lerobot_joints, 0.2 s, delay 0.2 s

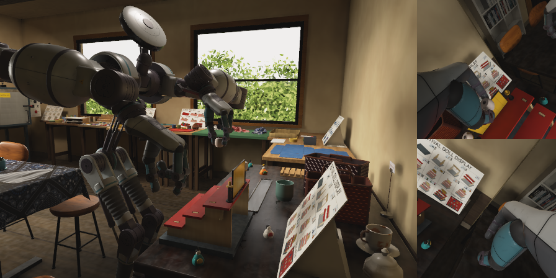R joints 83 97 -69 102 86 -43 9, 600 -660 291, 0 0 -100, 100 0 0, 19, tips 21 31 153, 22 86 155, 9 54 92. L joints 105 2 -82 102 44 -88 72, 617 -311 350, 5 -2 -100, -91 40 -5, 12, tips 22 -36 153, 23 -82 155, 9 -55 79. Torso joints 468. Base. Camera 901 -1201 496, -34 93 -15, 94 34 1
{"right_j1.pos": 83.2, "right_j2.pos": 96.9, "right_j3.pos": -69.4, "right_j4.pos": 102.3, "right_j5.pos": 86.2, "right_j6.pos": -42.6, "right_j7.pos": 8.6, "right_grip.pos": 16, "right_thumb_x.pos": 21.0, "right_thumb_y.pos": 30.7, "right_thumb_z.pos": 153.4, "right_index_x.pos": 22.4, "right_index_y.pos": 85.7, "right_index_z.pos": 154.8, "right_middle_x.pos": 8.9, "right_middle_y.pos": 54.3, "right_middle_z.pos": 92.4, "left_j1.pos": 104.7, "left_j2.pos": 2.4, "left_j3.pos": -81.7, "left_j4.pos": 102.1, "left_j5.pos": 43.8, "left_j6.pos": -87.6, "left_j7.pos": 71.9, "left_grip.pos": 10, "left_thumb_x.pos": 21.9, "left_thumb_y.pos": -36.1, "left_thumb_z.pos": 153.1, "left_index_x.pos": 22.9, "left_index_y.pos": -81.8, "left_index_z.pos": 154.6, "left_middle_x.pos": 8.7, "left_middle_y.pos": -54.8, "left_middle_z.pos": 79.0, "t1.pos": 468.2, "forward.pos": 0.0, "left.pos": 0.0, "turn_left.pos": 0.0}

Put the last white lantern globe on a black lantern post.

{"right_j1.pos": 83.3, "right_j2.pos": 97.0, "right_j3.pos": -69.3, "right_j4.pos": 102.4, "right_j5.pos": 86.3, "right_j6.pos": -42.6, "right_j7.pos": 8.7, "right_grip.pos": 16, "right_thumb_x.pos": 21.1, "right_thumb_y.pos": 30.6, "right_thumb_z.pos": 153.4, "right_index_x.pos": 22.2, "right_index_y.pos": 84.9, "right_index_z.pos": 154.7, "right_middle_x.pos": 8.9, "right_middle_y.pos": 54.0, "right_middle_z.pos": 92.2, "left_j1.pos": 105.1, "left_j2.pos": -4.5, "left_j3.pos": -87.7, "left_j4.pos": 87.8, "left_j5.pos": 42.4, "left_j6.pos": -77.8, "left_j7.pos": 71.4, "left_grip.pos": 0, "left_thumb_x.pos": 22.5, "left_thumb_y.pos": -43.9, "left_thumb_z.pos": 151.3, "left_index_x.pos": 23.8, "left_index_y.pos": -74.1, "left_index_z.pos": 152.8, "left_middle_x.pos": 8.8, "left_middle_y.pos": -54.9, "left_middle_z.pos": 79.0, "t1.pos": 467.0, "forward.pos": 0.1, "left.pos": 0.2, "turn_left.pos": 0.0}
